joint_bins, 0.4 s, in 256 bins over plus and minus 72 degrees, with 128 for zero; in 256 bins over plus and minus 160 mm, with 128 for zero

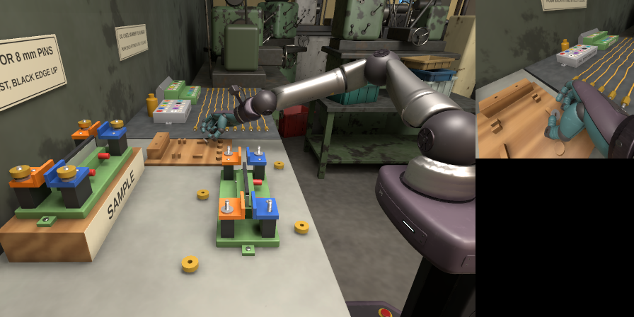R joints 90 76 71 90 60 -19 -73, 589 -401 34, 64 29 -71, 48 -87 8, 20, tips 17 23 106, 17 72 108, 6 44 74, -10 40 66, -21 39 60. Torso joints 624. Base. Camera 502 531 408, -3 -90 -44, -100 2 1

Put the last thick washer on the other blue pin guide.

128 130 129 128 125 128 129 55 128 128 128 128 128 128 128 128 128 128 128 128 128 128 128 128 128 128 128
